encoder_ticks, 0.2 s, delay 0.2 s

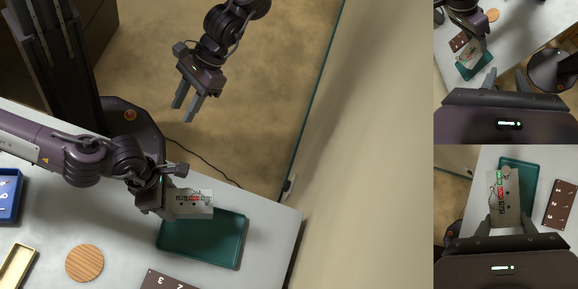R joints 18 15 -46 80 -33 -51 22, 481 13 901, 31 28 -91, 82 -56 11, 60. L joints -19 35 -5 116 -65 -26 -7, 342 132 988, 21 -58 -79, -96 3 -28, 40. Torso joints 946. Base. Camera 757 -169 1898, -30 31 -90, 56 82 10
2248,2217,1527,2957,1673,1470,2304,60,1830,2443,1993,3363,1308,1755,1974,40,946,0,0,2048

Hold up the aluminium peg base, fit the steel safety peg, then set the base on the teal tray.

2271,2142,1574,2838,1698,1472,2354,50,1829,2443,1993,3364,1308,1754,1973,40,946,0,0,2048
